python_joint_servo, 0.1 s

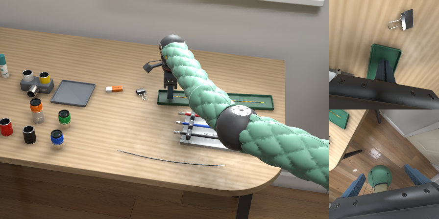R joints 95 58 -82 127 -80 98 -110, 599 -230 217, 0 0 -100, 0 -100 0, 110. L joints 88 18 -96 44 94 -81 72, 1073 178 19, 3 -2 -100, 71 -70 3, 2. Torso joints 567. Camera 26 1165 1140, 57 -52 -64, -66 -75 2
right.servo_j([1.667, 1.007, -1.427, 2.222, -1.401, 1.716, -1.911])
right.gripper.move(0.110)
left.servo_j([1.532, 0.309, -1.680, 0.773, 1.633, -1.417, 1.256])
left.gripper.move(0.002)
torso.move(0.567)

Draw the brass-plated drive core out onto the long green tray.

left.servo_j([1.531, 0.311, -1.675, 0.774, 1.637, -1.416, 1.255])
left.gripper.move(0.018)
